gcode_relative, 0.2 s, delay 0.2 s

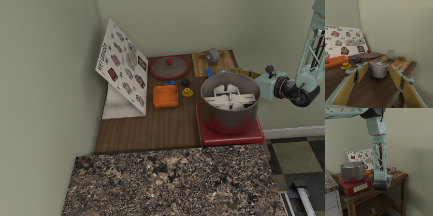R 937 348 45, 70 68 -22, 66 -73 -15, 86. Camera -89 592 850, 72 6 -69, -1 -100 -10

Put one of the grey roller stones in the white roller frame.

G91 G1 X0.0 Y0.3 Z0.0
